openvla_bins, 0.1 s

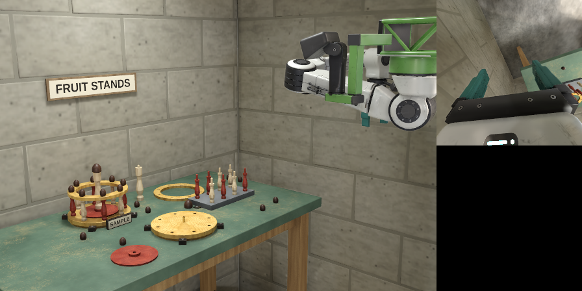R 568 -87 1767, 1 98 21, -81 13 -57, 94. Base. Camera 625, -1 -98 -21

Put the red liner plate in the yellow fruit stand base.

128 128 128 128 128 128 255 129 129 128
